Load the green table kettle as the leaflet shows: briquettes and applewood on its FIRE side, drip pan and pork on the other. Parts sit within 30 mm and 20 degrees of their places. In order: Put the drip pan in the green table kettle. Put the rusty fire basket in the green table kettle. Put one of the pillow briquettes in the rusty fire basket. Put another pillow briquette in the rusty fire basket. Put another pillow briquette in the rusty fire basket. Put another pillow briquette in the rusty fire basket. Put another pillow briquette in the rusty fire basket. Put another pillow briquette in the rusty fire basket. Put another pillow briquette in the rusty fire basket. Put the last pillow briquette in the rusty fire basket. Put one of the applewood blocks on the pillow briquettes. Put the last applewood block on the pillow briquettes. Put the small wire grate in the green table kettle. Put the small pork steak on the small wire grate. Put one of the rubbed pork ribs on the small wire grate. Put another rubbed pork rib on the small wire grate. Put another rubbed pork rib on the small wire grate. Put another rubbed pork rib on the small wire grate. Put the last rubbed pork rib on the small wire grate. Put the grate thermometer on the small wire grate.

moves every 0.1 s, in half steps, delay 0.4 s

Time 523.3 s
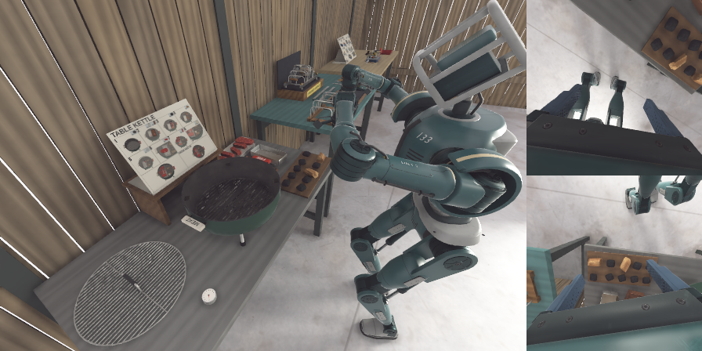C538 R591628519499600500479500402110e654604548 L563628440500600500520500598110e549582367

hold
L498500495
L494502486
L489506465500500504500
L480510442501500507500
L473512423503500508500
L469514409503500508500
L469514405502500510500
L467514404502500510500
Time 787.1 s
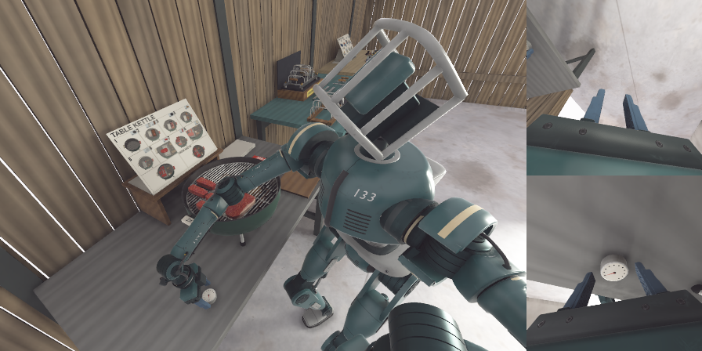C538 R438709350531595506482500598072e462635405 L520620260472595485547500412034e599598241

R500500500500500500460
R500500500500500500490
R500500500500500500490
R500500500500500500490
hold
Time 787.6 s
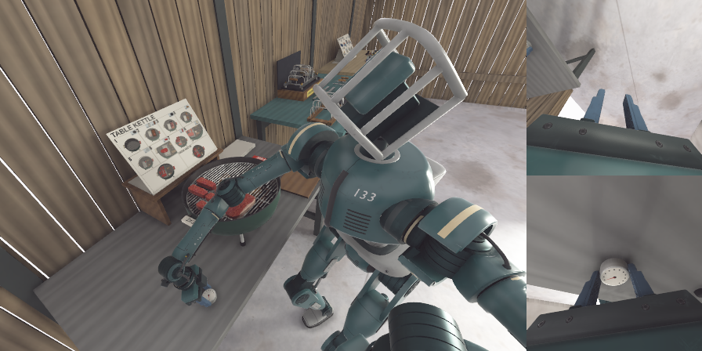C538 R438712350530595505482500598048e463635405 L520620260472595485547500412034e599598241

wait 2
R500492500
R500480500
R501460503
R505440507
R514424521500502500500
R523414534501504498500
R529412549501504498500
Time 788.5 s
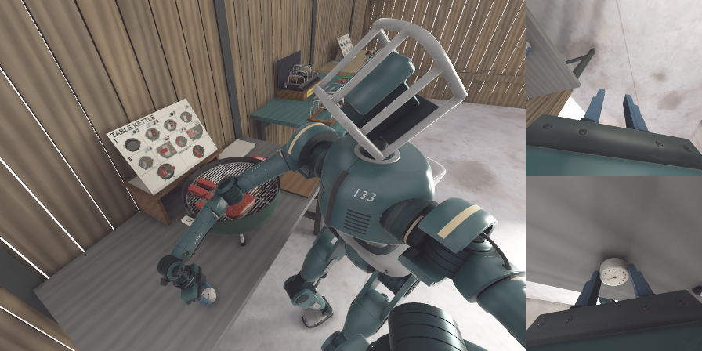C538 R438709350530595505482500598048e462635406 L520620260473595485547500412034e599598241

R534410556501504498500
R539410559501506498500
R539408559501506498500
R538408561501506498500
R538410561501506498500
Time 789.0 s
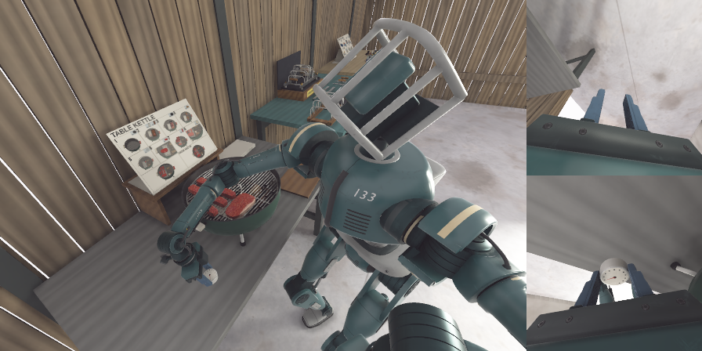C538 R443687358529595504484500599048e458627421 L520620260472595485547500412034e599598241

R541416564501506498500
R543424568501506498500
R548442577501506498500
R552460586501508498500
R558480591500510496500
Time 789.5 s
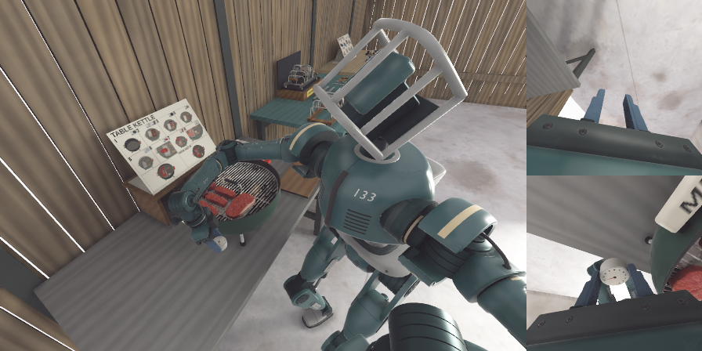C538 R453663374529596503490500600048e460618442 L520620260472595485547500412034e599598241

R561494595500510496500
R562500598501508498500
R562502598501508498500
R560504597501510498500
R560506597498510499500
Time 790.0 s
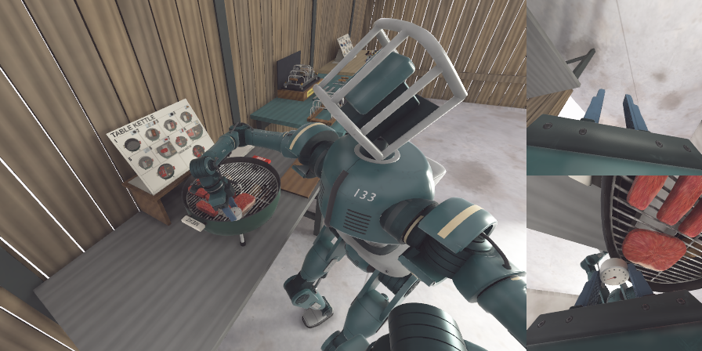C538 R466652396530595501498500600048e470611465 L520620260472595485547500412034e599598241

R561506595498510499500e635452562
R558508591501510498500
R548512577501508498500
R538516561
R523516534500502500500
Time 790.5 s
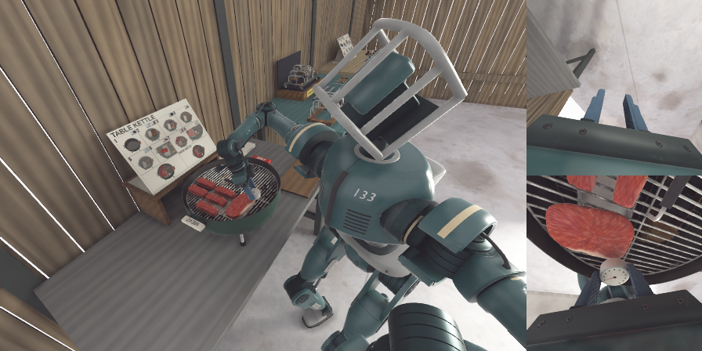C538 R483653422530595498506500600048e498601488 L520620260472595485547500412034e599598241

R510514516
R502508505
R501502503
hold
hold
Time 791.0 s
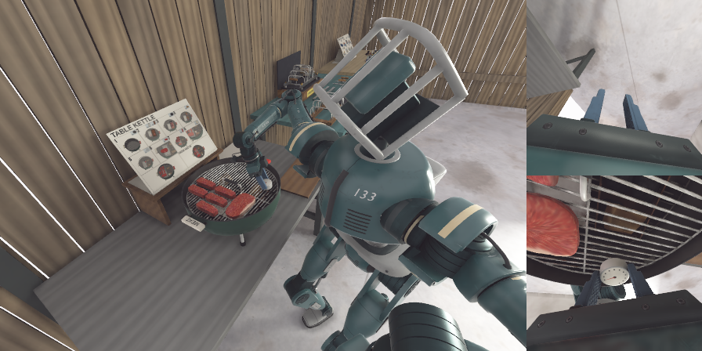C538 R493657438531595496511500599048e525592495 L520620260472595485547500412034e599598241

R499506502500502500500
R497514505
R497524505
R498528504
R499524502
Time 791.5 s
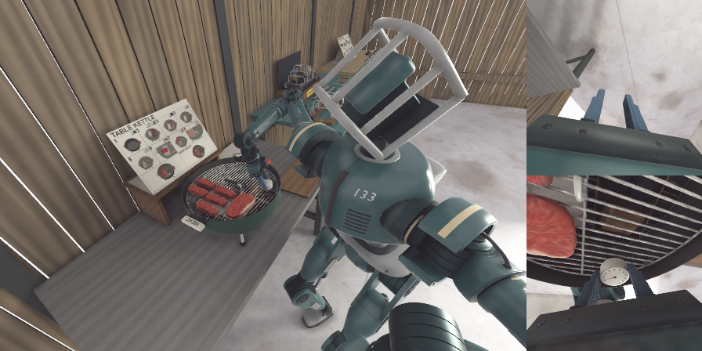C538 R493657439531595497511500599048e526591495 L520620260472595485547500412034e599598241

R499516502
hold
hold
hold
R500500500500500500500
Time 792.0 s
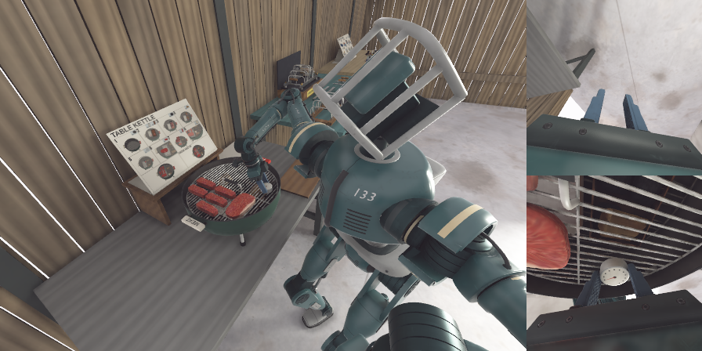C538 R493663440531595496512500599048e525591495 L520620260472595485547500412034e599598241

hold
hold
hold
R500500500500500500514
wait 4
R499494502
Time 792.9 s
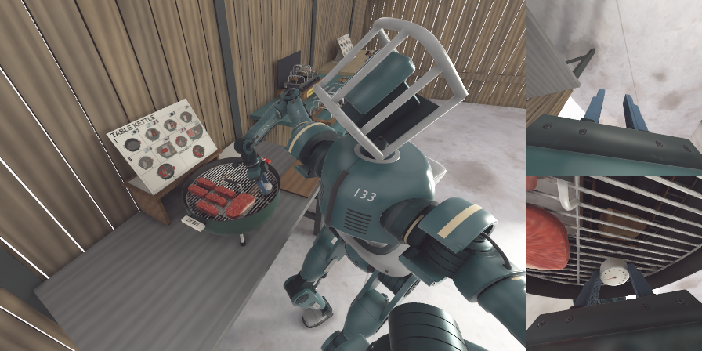C538 R493663440531595496512500599053e525591495 L520620260473595485547500412034e599598241

R499482502
R500460500
R501440498
R500422500
R500408500500500500518e509506500
R500402500e503500499
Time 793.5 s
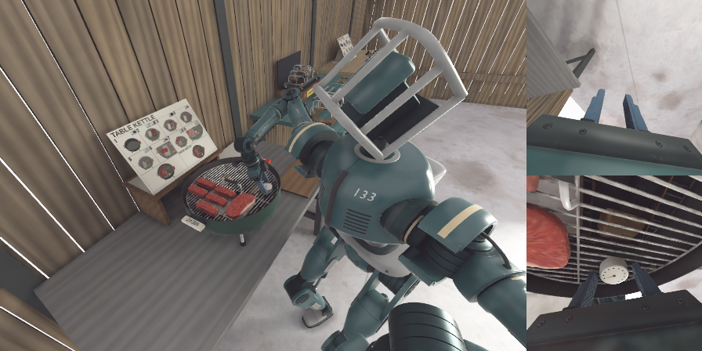C538 R492662440531595496512500599062e526590495 L520620260472595485547500412034e599597241

R502402501e502480496
R502410501e502460492
R501426498e502460492
R501450498e502468492
R500472500e503478495
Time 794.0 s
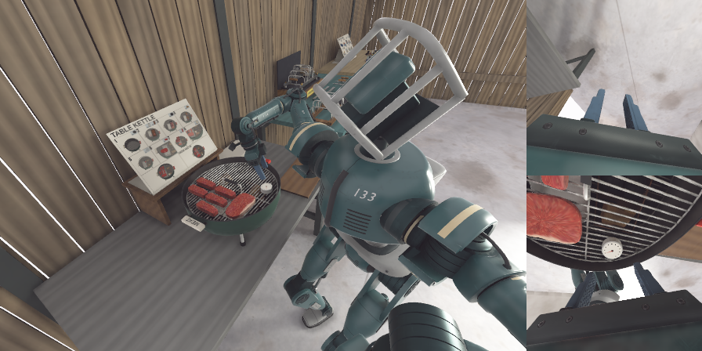C538 R492641440530595496512500599072e529591495 L520620260473595485547500412034e599598241

hold
R500498500
hold
hold
hold
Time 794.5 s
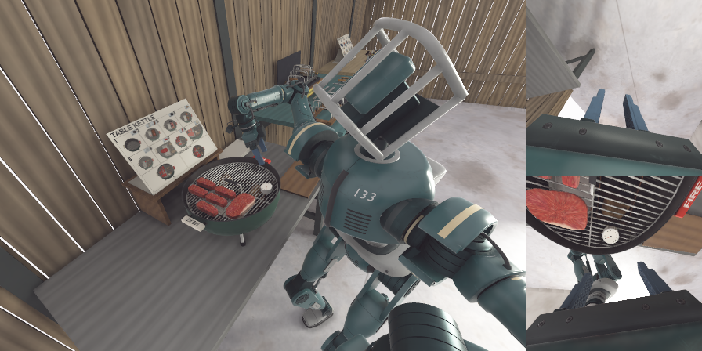C538 R492624440531595496512500599080e530582493 L520620260473595485547500412034e599597241

hold
hold
hold
hold
hold
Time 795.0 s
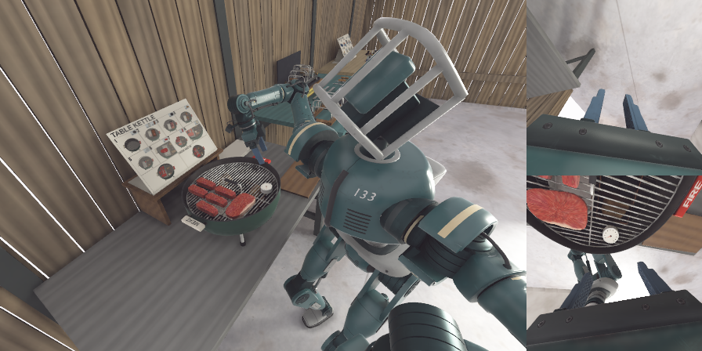C538 R492623440531595496512500599080e530582493 L520620260472595485547500412034e599597241

hold
hold
hold
hold
hold
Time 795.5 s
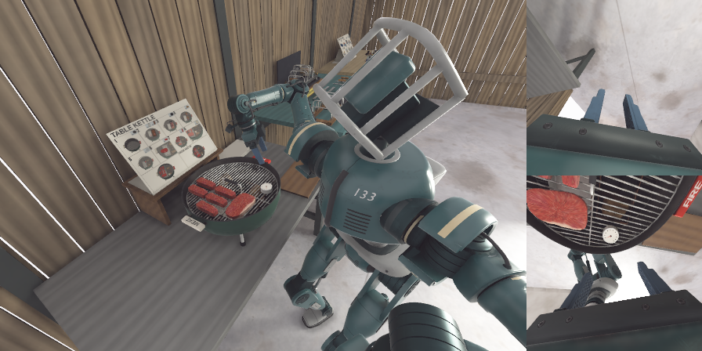C538 R492623440531595496512500599080e530582493 L520620260472595485547500412034e599597241

done
